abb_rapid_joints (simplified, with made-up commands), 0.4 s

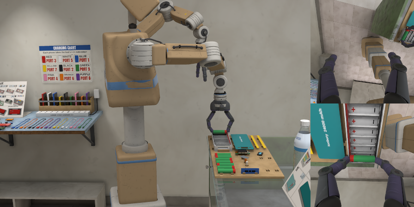R joints 89 -9 -116 63 -67 10 -1, 412 -50 50, 0 0 -100, -97 25 0, 60, tips 0 -39 146, 0 38 146. L joints 132 21 -126 102 -64 34 -104, 396 220 267, 0 0 -100, 0 -100 0, 126, tips 0 75 146, 0 -74 147. Torso joints 730. Base. Camera -163 -1765 580, 15 97 -22, 99 -16 -3
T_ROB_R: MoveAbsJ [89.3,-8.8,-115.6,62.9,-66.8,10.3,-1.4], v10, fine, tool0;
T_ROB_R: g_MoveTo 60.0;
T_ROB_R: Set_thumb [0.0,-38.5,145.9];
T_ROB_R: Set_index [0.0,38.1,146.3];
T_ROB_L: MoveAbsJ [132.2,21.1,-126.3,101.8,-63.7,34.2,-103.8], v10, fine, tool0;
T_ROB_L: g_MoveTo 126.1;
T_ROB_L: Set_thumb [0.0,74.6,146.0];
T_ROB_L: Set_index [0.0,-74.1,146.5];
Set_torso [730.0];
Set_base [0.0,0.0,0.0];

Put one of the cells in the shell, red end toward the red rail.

T_ROB_R: MoveAbsJ [89.2,-8.9,-115.6,62.9,-66.8,10.1,-1.2], v10, fine, tool0;
T_ROB_R: g_MoveTo 71.7;
T_ROB_R: Set_thumb [0.0,-44.8,146.0];
T_ROB_R: Set_index [0.0,45.0,146.5];
Set_base [0.3,0.1,0.0];
